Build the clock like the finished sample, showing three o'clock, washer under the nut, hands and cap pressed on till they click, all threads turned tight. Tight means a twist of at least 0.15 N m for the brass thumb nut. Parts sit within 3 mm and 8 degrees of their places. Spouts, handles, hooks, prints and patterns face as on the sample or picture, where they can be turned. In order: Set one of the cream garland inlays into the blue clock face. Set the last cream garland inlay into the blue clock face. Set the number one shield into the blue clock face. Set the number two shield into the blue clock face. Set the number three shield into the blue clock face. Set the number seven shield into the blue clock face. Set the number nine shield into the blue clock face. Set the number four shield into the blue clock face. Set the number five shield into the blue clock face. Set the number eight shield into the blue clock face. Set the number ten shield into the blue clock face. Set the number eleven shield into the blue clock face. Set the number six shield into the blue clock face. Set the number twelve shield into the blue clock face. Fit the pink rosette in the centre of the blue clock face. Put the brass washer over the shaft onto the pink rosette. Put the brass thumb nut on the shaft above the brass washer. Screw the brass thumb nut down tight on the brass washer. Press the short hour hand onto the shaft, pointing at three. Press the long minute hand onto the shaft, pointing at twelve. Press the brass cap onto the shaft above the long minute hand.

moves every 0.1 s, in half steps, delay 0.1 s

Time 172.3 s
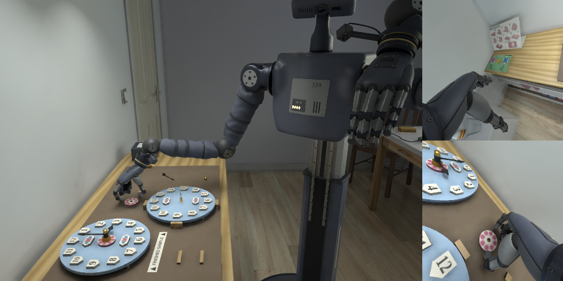C518 R418646509503600493409500460038t515511614i515583615m506543574r490540566l479539560e512608550 L568540376500600500566500575096t515512623i521394624m504394625r488393622l472396602e655531381

R500522500t501503496i501496494
R500516500t501505493i501495493
R500508500t501505494i501496494
Rt501504496i501496498
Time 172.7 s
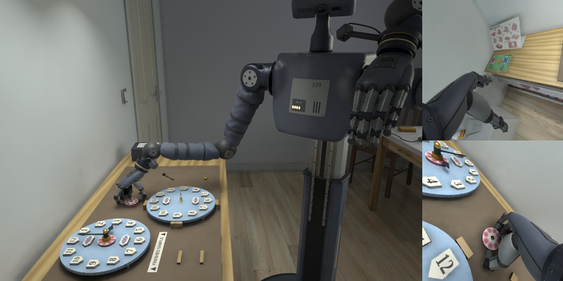C518 R418650509503600493409500460033t515513610i516579610m506543574r490540566l479539560e513608549 L568540376500600500566500575096t515512623i521394624m504394625r488393622l472396602e655531381

Rt500500502i500498500
R500500500t499502503i500495500m500500498r500500498l500500498
Rt499505502i500493499m500500497r500500497l501500497
Rm500500497
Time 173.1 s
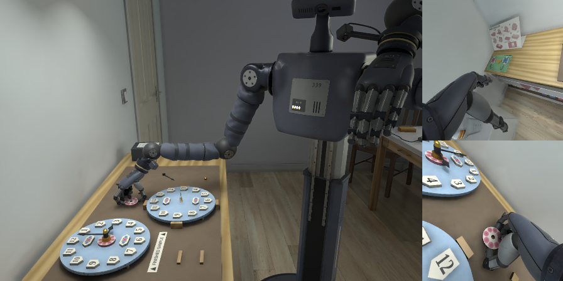C518 R418650509503600493409500460031t516514609i516578608m506543574r490540565l479539559e513608549 L568540376500600500566500575096t515512623i521394624m504394625r488393622l472396602e655531381

Rt501507499m500500497r500500497l501501497
Rt501507497i501494498m500500497r500500497
Rm500500497l500500498
Rm500500497r500500497l500500498
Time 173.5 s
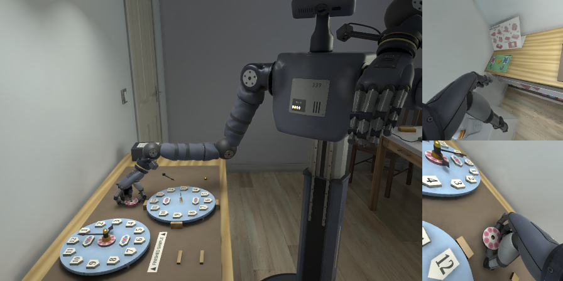C518 R418650509503600493409500460030t515515610i516577608m506543569r490540561l479540556e513608549 L568540376500600500566500575096t515512623i521394624m504394625r488393622l472396602e655531381

hold
Rm500500497r500501497l500501498
R502494500
R502486500500498500500
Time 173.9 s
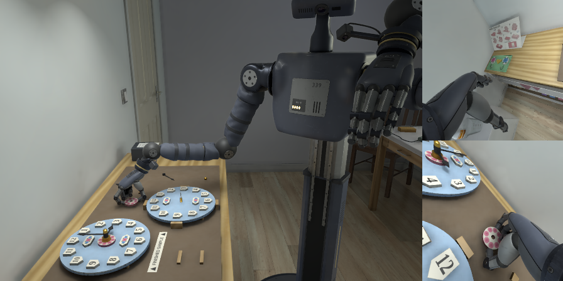C518 R418650509503600493409500460030t516515608i516577608m506543566r490541558l479541553e513608549 L568540376500600500566500575096t515512623i521394624m504394625r488393622l472396602e655531381

R504476499500490500500m500501498r499501499l500501498
R508468499500478500500
R516466499500460500500
R523466498500444500500m500501499r500501499
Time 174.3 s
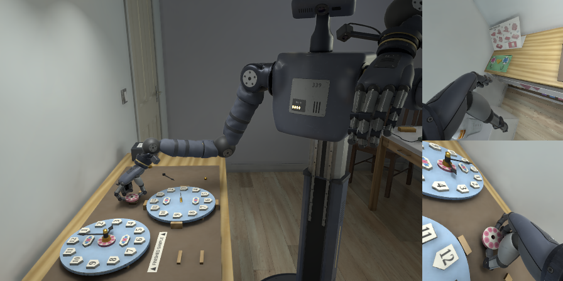C518 R420645509504600493414500449030t516515608i516577608m506544563r490542557l478542551e512607552 L568540376500600500566500575096t515512623i521394624m504394625r487393622l472396602e655531381

R525468496500436500500
R527470496500432498500e467470529
R529470495500430498500
R527470495498430500500
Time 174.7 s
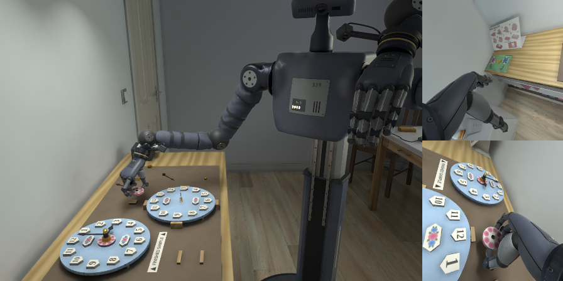C518 R425639509506600496442500419031t516515608i516577608m506545563r490542556l478542551e506601561 L568540376500600500566500575096t515512623i521394624m504394625r487393622l472396602e655531381

R527474495498430500500
R529478495500430498500
R529486497500432498500
R527492496500432500500
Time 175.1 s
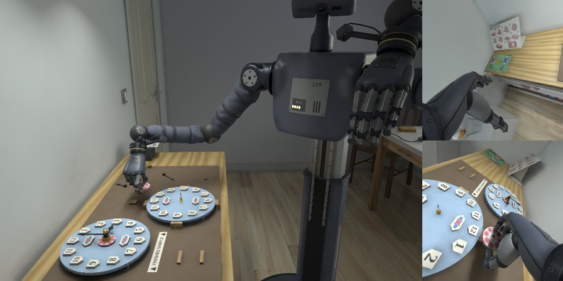C518 R431633507508600499490500400031t516515608i516577608m506545563r490542556l478542551e497595563 L568540376500600500566500575096t515512623i521394624m504394625r488393622l472396602e655531381

R527496495500432500500
R529498495500430498500
R529500495500430498500
R527500495500432500500e464470488
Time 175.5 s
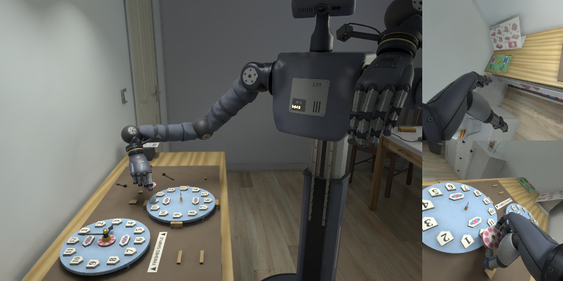C518 R438632506507600504547500412031t516515608i516577608m506545563r490542556l478542551e490589561 L568540376500600500566500575096t515512623i521394624m504394625r488393622l472396602e655530381

R529500495500432500500e460458497
R529500497500432500500e460454499
R529500497500432500500e463456494
R529500497500432498500e465458490
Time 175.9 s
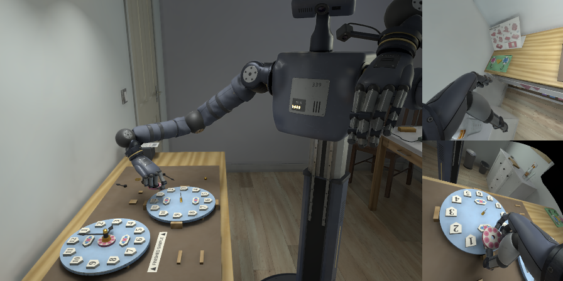C518 R444632505504600507584501446031t516515608i516577608m506545563r490542556l478542551e481581559 L568540376500600500566500575096t515512623i521394624m504394625r488393622l472396602e655530381

R531500497500430498500e468460486
R531500495500430500500e472464485
R531500495500432500500e474466483
R531500497500432498500e476466484
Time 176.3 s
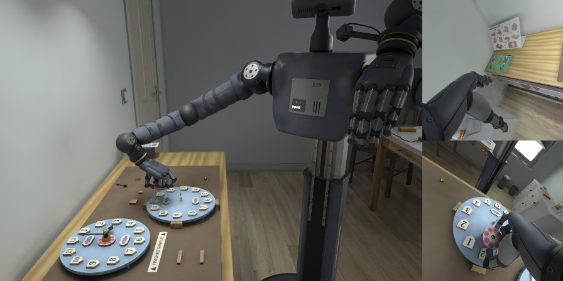C518 R450632504500600508600501495031t516515608i516577608m506545563r490542556l478542551e475573557 L568540376500600500566500575096t515512623i521394624m504394625r488393622l472396602e655531381

R529500497500432498500e479468482
R529502497500432500500e481470483
R531502497500432500500e485474483
R531502497500432500500e487480484
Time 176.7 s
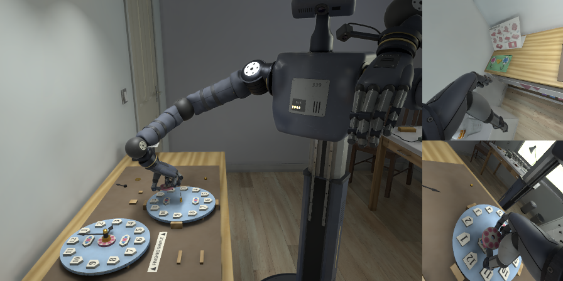C518 R455632504497600507592500539031t516515608i516577608m506545563r490542556l478542551e470566553 L568540376500600500566500575096t515512623i521394624m504394625r488393622l472396602e655531381

R531504497500432500500e487478482
R529504497500432500500e487476482
R529504497500432500500e487476482
R529506497502432500500e489480482
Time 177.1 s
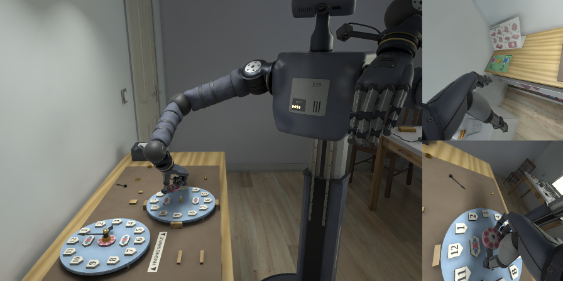C518 R463633503493600504555501583031t516515608i516577608m506545563r490542556l478542551e467561550 L568540376500600500566500575096t515512623i521394624m504394625r488393622l472396602e655530381

R527504498502436500500e489476484
R525502498500444498500e491478484
R518502499500460498500e492480486
R510502500500476500500
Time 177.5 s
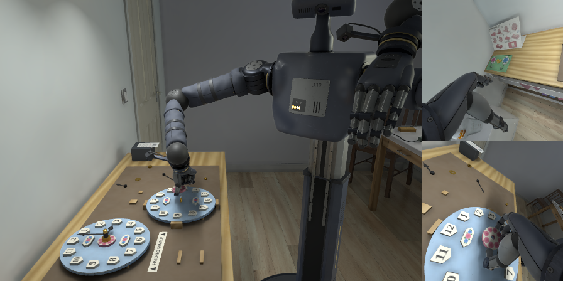C518 R468634502492600501513500599031t516515608i516577608m506545563r490542556l478542551e465556546 L569540376500600500566500575096t515512623i521394624m504394625r488393622l472396602e655531381

R504502499500488500500
hold
hold
hold
hold
